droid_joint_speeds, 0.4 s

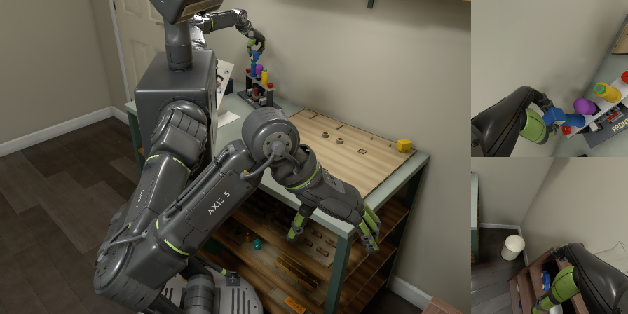R joints -34 75 79 119 89 -98 15, 314 -461 359, 0 0 -100, 100 0 0, 96, tips 15 -12 123, 21 106 124, 4 106 125, -13 107 122, -28 104 102. L joints 64 106 -73 55 101 -45 -30, 231 857 235, -13 30 -95, -90 -44 -2, 24, tips 15 -26 124, 24 -65 126, 6 -66 126, -10 -43 56, -22 -42 51. Torso joints 443. Base. Camera 174 -902 801, -2 84 -55, 100 1 -1

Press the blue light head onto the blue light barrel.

[0.00, 0.00, 0.00, 0.00, 0.00, 0.00, 0.00, 0.00, 0.000, 0.000, 0.000, 0.000, 0.000, 0.000, 0.000, 0.000, 0.000, 0.000, 0.000, 0.000, 0.000, 0.000, 0.000, 0.00, 0.00, -0.07, 0.02, 0.03, 0.06, 0.01, 0.91, 0.000, 0.000, 0.000, 0.000, 0.000, 0.000, 0.000, 0.000, 0.000, 0.000, 0.000, 0.000, 0.000, 0.000, 0.000, 0.000, 0.000, 0.000, 0.000]
